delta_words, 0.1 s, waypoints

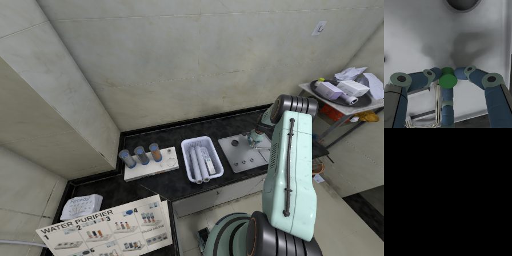R 446 778 558, 6 99 8, 53 -10 84, 22, tips 0 -19 145, 17 9 146, -17 9 146. Base. Head -16 48. Camera 827, 0 74 67, 100 0 0

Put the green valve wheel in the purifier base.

R left 57 up 56 near 18 ccw 5 close 14t500509496i488493494m512493494 B500500500 E497500
